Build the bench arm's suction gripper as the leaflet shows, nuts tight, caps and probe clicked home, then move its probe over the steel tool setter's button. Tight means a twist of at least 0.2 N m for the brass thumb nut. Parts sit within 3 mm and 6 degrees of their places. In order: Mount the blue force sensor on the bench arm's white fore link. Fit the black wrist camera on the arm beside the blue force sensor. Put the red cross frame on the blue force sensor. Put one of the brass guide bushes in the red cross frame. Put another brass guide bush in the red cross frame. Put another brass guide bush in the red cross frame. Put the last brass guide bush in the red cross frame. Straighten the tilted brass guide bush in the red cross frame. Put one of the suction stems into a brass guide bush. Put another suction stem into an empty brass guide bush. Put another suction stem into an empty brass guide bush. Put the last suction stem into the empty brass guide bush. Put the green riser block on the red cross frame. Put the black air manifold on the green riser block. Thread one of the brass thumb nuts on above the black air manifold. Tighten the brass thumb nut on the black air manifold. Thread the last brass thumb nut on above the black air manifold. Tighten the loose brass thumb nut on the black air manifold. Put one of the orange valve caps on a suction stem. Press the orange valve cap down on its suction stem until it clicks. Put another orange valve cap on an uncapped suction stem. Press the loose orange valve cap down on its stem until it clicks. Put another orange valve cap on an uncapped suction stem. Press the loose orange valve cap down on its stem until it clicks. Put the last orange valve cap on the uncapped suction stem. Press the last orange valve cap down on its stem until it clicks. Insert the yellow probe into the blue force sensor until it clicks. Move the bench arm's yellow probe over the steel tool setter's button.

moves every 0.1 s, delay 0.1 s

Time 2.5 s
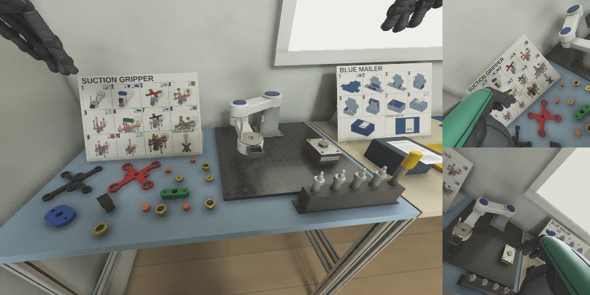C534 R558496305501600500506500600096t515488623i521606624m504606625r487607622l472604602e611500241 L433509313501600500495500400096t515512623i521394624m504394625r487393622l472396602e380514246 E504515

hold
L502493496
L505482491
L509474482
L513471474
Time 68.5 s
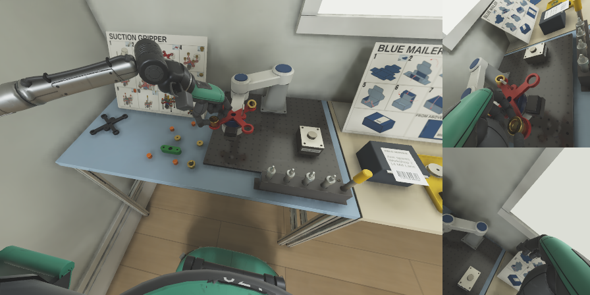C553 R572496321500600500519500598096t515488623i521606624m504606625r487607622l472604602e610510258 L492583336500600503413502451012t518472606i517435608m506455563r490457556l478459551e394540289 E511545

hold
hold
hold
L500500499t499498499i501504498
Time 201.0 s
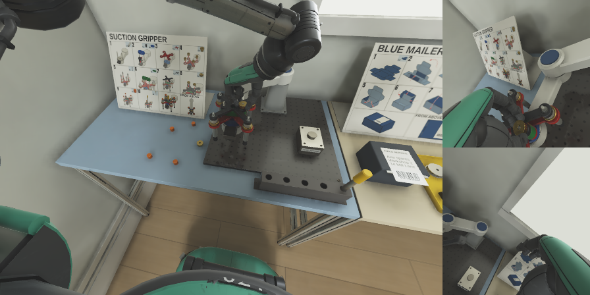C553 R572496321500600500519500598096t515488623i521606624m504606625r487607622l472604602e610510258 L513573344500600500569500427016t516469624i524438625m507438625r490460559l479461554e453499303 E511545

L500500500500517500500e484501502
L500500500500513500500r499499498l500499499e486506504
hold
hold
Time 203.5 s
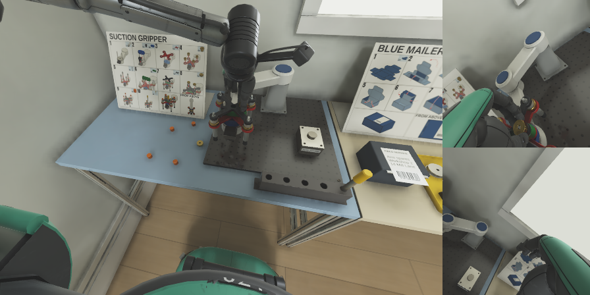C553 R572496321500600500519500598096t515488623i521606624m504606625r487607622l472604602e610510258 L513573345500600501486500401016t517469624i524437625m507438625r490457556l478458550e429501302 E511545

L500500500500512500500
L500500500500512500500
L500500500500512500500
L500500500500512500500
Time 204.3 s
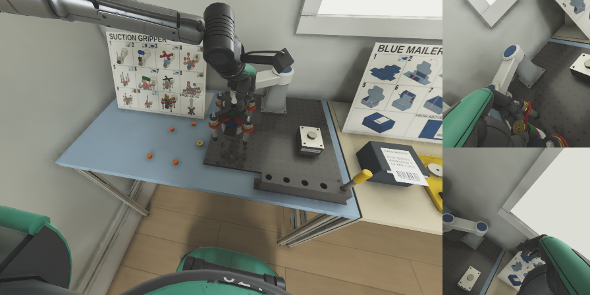C553 R572496321500600500519500598096t515488623i521606624m504606625r487607622l472604602e610510258 L513573344500600501453501412015t518468624i524437625m506439625r490457556l478458550e421505301 E511545

L500500500500512500500
L500500500500512500500e493502498
L500500500500513500500t496470487
L500500500500512500500
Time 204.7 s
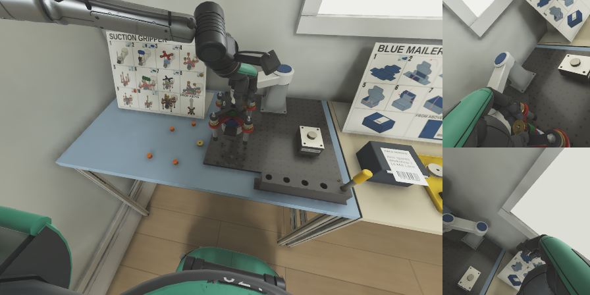C553 R572496321500600500519500598096t515488623i521606624m504606625r487607622l472604602e610510258 L513573345500600501440501420015t518468624i524437625m506439625r490457556l478458550e418506301 E511545

L500500500500512500500
L500500500500509500500
hold
hold
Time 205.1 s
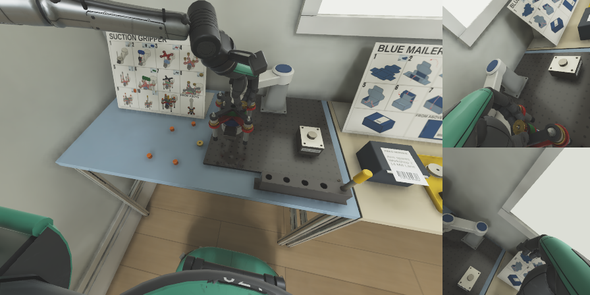C553 R572496321500600500519500598096t515488623i521606624m504606625r487607622l472604602e610510258 L513573345500600501430501429015t518468624i524437625m506439625r490457556l478458550e416508301 E511545

Lt495470487
L500500500500501500500
hold
hold
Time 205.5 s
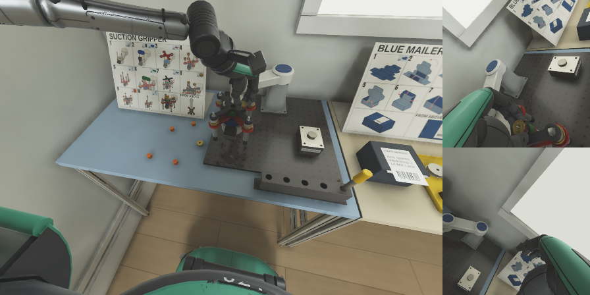C553 R572496321500600500519500598096t515488623i521606624m504606625r487607622l472604602e610510258 L513573345500600501429501429015t517468624i524437625m506438625r490457556l478458550e416508301 E511545

L500499500t497484495i499509498m500507498
Lt501500500i499500500m500501500
L500498500t500501500i500499500m500499500
Lt500501500i500498500m500498500
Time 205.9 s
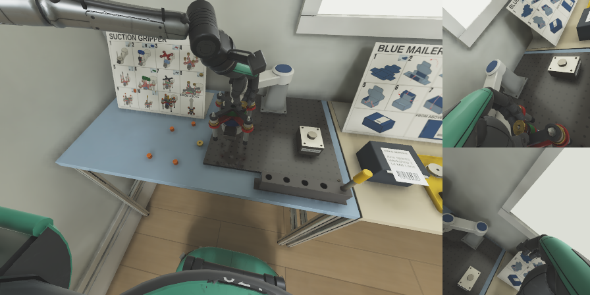C553 R572496321500600500519500598096t515488623i521606624m504606625r487607622l472604602e610510258 L513573345500600501429501429019t518471625i524436626m506437626r490457556l478458550e416508301 E511545

L500498499t499501499i500498499m500498499
Lt499502499i500498499m500498499
Lt498505500i500496500m500495500r500502504l500501503
Lt498504500i500497500m500495500
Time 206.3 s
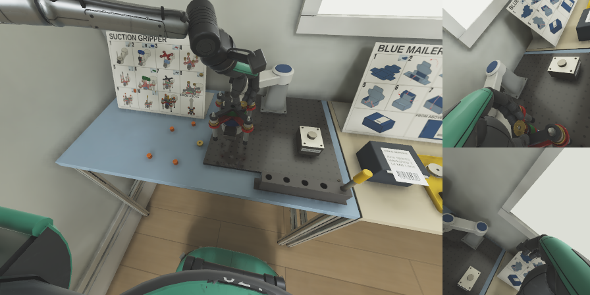C553 R572496321500600500519500598096t515488623i521606624m504606625r487607622l472604602e610510258 L513572345500600501429501430024t517473624i524433625m506434625r490457556l478458551e416508301 E511545

Lt498502500i499499500m500498500r500502507l501502506
L500500500500499500500t499500500r500500504l501501503
L500501500500496499500r500500504
L500500500500487500500l500500502
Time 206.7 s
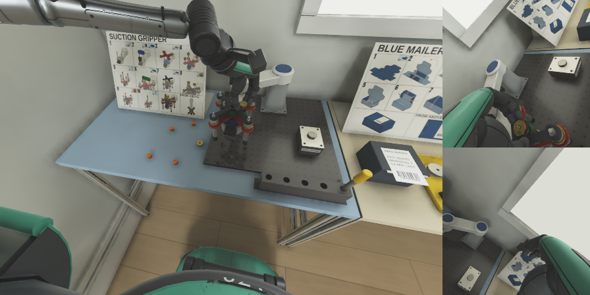C553 R572496321500600500519500598096t515488623i521606624m504606625r487607622l472604602e610510258 L513572345501600501431501428028t515475624i523432625m506432625r490459563l479460556e416508301 E511545

L500499500500477500500r500500502e512487500
L500498499500467500500r500500502
L500498499500460500500l500500502
L501498499500457501500r500501501e535486505
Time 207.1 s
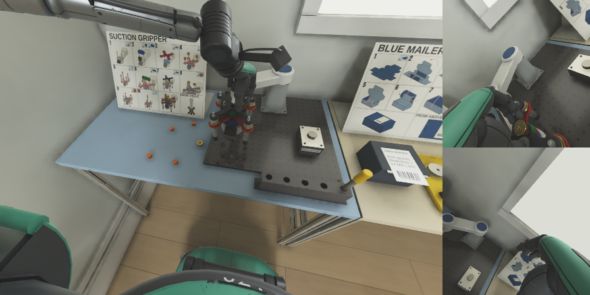C553 R572495321500600500519500598096t515488623i521606624m504606625r487607622l472604602e610510258 L513572344501600500468501405028t516475624i523432625m506432625r490459565l478460558e424503302 E511545

L501499500500457501500r500501501
L501501500500457501500e542491504
L501502499500457501500
L501502500500457501500l501501500
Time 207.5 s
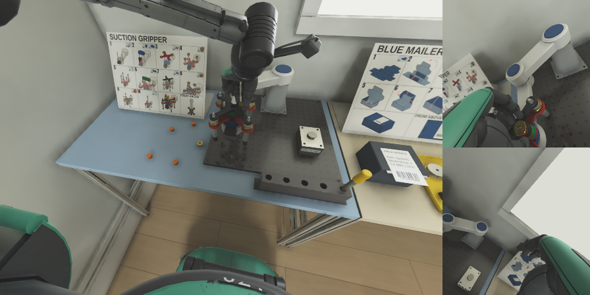C553 R572496321500600500519500598096t515488623i521606624m504606625r487607622l472604602e610510258 L513572345501600500530500405028t516475624i523432625m506432625r490460566l478460559e440499303 E511545

L501502499500461501500
L501501499500475501500
hold
hold
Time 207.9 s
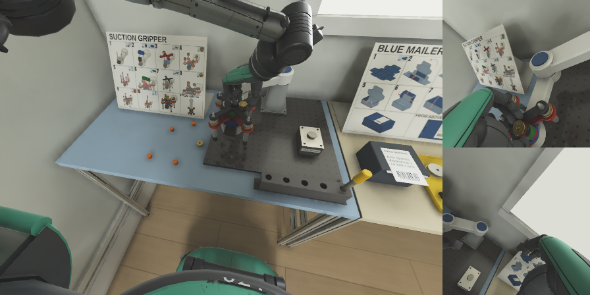C553 R572496321500600500519500598096t515488623i521606624m504606625r487607622l472604602e610510258 L513573344500600500563500423028t516475624i523432625m506432625r490460566l479461559e450502304 E511545

hold
hold
Lt499498500i500502500m500502500
Lt499492500i500507500m500508500
Lt500496500i500503500m500502500
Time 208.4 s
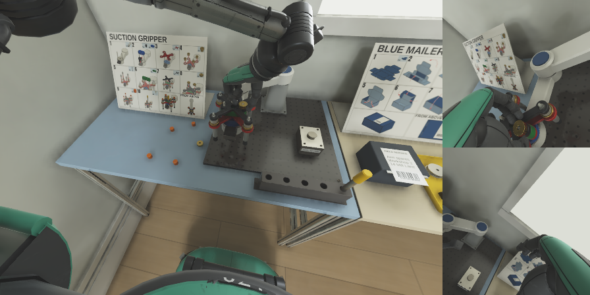C553 R572496321500600500519500598096t515488623i521606624m504606625r487607622l472604602e610510258 L513573344500600500563500422027t515475624i523432625m506432625r490460566l479461559e450502305 E511545

Lt501491498i500504499m500504499r500500499
Lt502480493i499509497m500508496r500500497l500499498
Lt503469487i498515495m500514494l501500497
Li498515495r500500497l501500497
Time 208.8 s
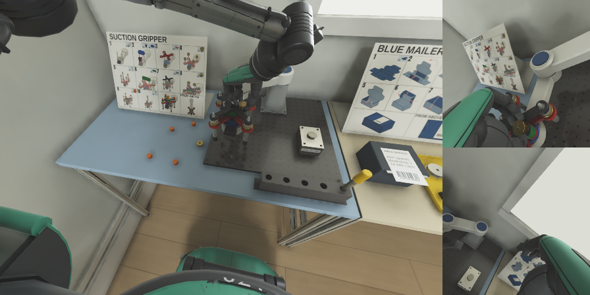C553 R572496321500600500519500598096t515488623i521606624m504606625r487607622l472604602e610510258 L514573344500600500563500422017t515469624i524436625m506437624r490460564l479461558e450502305 E511545

Lt504470487i497516494m499514494r500500497l501500498
Lm499514494r500500497l500500498
Lt504470487r500500497l500500498
Lr500500497l500500498
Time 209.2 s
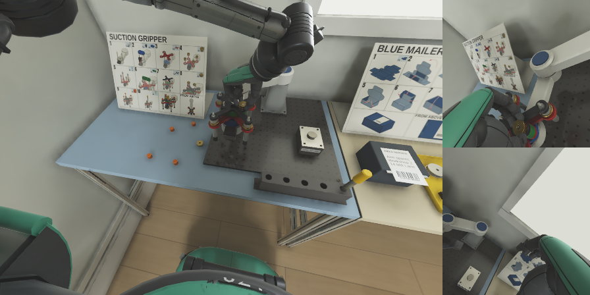C553 R572496321500600500519500598096t515488623i521606624m504606625r487607622l472604602e610510258 L514573344500600500563500422016t515468624i523437625m506438624r491460561l479461555e450502305 E511545

hold
Lr500499498l500499498
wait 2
L500499500500503499500r499499498l500499499
L500499500500506499500e496495498
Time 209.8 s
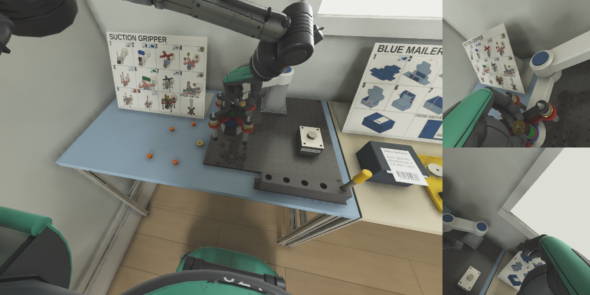C553 R572496321500600500519500598096t515488623i521606624m504606625r487607622l472604602e610510258 L514573344500600500562500422016t514468624i523437625m506438624r491459558l479460552e449502305 E511545

L499499500500508500500
L499499500500510500500r500498499l500499499
L500500500500512500500
L500499500500512500500
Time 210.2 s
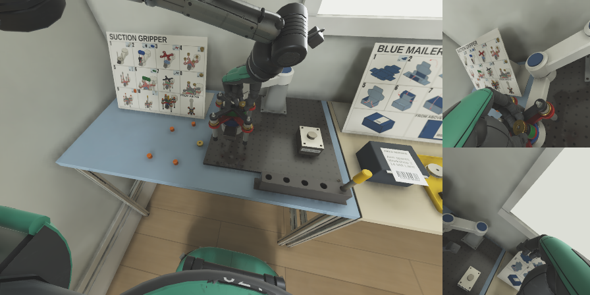C553 R572496321500600500519500598096t515488623i521606624m504606625r487607622l472604602e610510258 L513573344500600500552500415016t517469624i523437625m506439624r490458556l478458551e446500304 E511545

L500499500500512500500
L500500501500512500500t499469487m500511495
L501499500500512500500
L501499500500511500500
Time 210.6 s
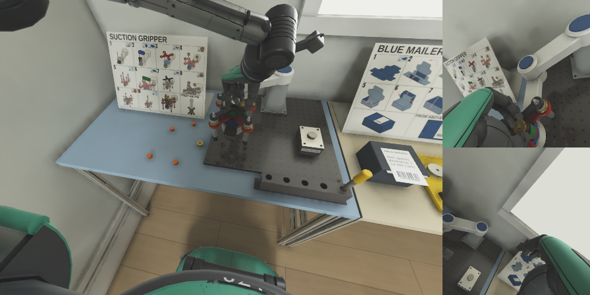C553 R572496321500600500519500598096t515488623i521606624m504606625r487607622l472604602e610510258 L513573344500600500536500407016t519469624i523436625m506440624r490457556l478458551e442500304 E511545

L501500501500508500500
L501500500500506500500t496470486i499517494
L501500500500505500500
L500500500500504500500t494470486
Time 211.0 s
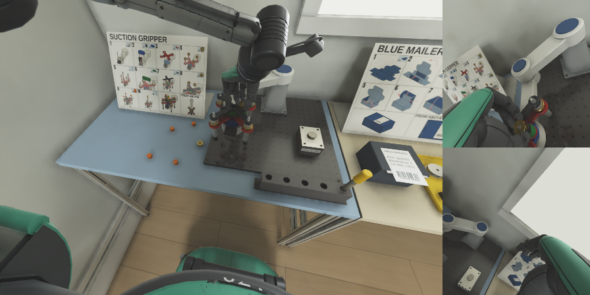C553 R572496321500600500519500598096t515488623i521606624m504606625r487607622l472604602e610510258 L513573344500600500526500404015t520468624i523436625m505439624r490457556l478458551e439500304 E511545

L500499501500504500500
L500499501500505500500
L500500501500505499500
L500500501500504499500t493471487
